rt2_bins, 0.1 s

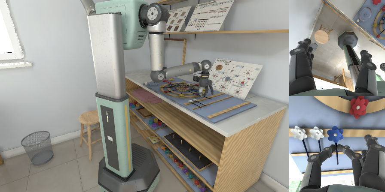R 344 -502 867, 9 -5 -99, 92 -37 11, 0, tips 0 -11 144, 23 78 145, 0 7 147, -23 79 145. L 410 330 1316, 0 0 -100, 0 -100 0, 126, tips 0 76 145, 23 -74 147, 0 -74 147, -23 -74 147. Base. Camera -792 -690 1308, 78 50 -38, 53 -85 -2

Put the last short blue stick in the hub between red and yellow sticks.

0 132 134 129 129 128 154 255 128 128 128 128 128 128 128 128 128 128 128 128 128 128 128 128 128 128 0 128 128 128 128 128 128 128 128 128 128 128 128 128 128 128
